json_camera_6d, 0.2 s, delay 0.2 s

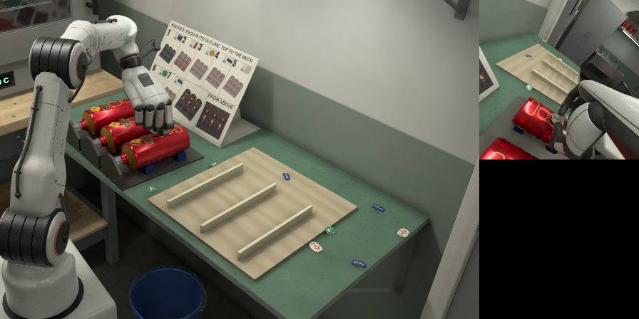R -243 -79 1624, -7 83 55, 66 45 -60, 7, tips 24 47 155, 25 87 156, 9 63 93, -14 59 83, -31 58 75. Base. Camera 949, 7 -83 -55
{"arm": {"position": [-0.243, -0.079, 1.624], "rotation": [0.745, -0.322, 0.584, 0.663, 0.448, -0.600], "gripper": 0.007, "thumb": [0.024, 0.047, 0.155], "index": [0.025, 0.087, 0.156], "middle": [0.009, 0.063, 0.093], "ring": [-0.014, 0.059, 0.083], "little": [-0.031, 0.058, 0.075]}, "base": [0.000, 0.000, 0.000]}

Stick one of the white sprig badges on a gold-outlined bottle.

{"arm": {"position": [-0.243, -0.075, 1.627], "rotation": [0.745, -0.322, 0.584, 0.664, 0.448, -0.599], "gripper": 0.000, "thumb": [0.024, 0.050, 0.153], "index": [0.025, 0.084, 0.154], "middle": [0.009, 0.063, 0.093], "ring": [-0.014, 0.059, 0.083], "little": [-0.030, 0.058, 0.075]}, "base": [0.000, 0.000, 0.000]}
